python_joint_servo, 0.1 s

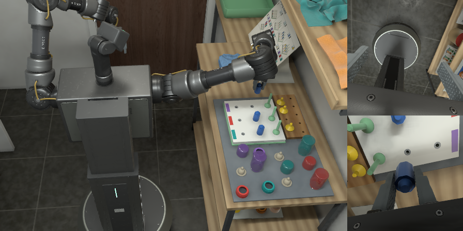R joints 27 124 -47 105 -68 25 89, 211 -691 176, 0 0 -100, 1 100 0, 29. L joints 152 -4 -123 110 -31 46 -149, 386 -8 286, 0 0 -100, 0 -100 0, 110. Torso joints 673. Base. Camera -1014 -150 1458, 64 -7 -76, -9 -100 2
right.servo_j([0.478, 2.169, -0.820, 1.826, -1.182, 0.438, 1.549])
right.gripper.move(0.029)
left.servo_j([2.657, -0.069, -2.143, 1.925, -0.544, 0.809, -2.600])
left.gripper.move(0.110)
torso.move(0.673)
base.move(0.000, 0.000, 0.000)

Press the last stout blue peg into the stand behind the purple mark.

right.servo_j([0.525, 2.098, -0.924, 1.868, -1.121, 0.336, 1.592])
right.gripper.move(0.000)
base.move(0.000, 0.000, 0.001)
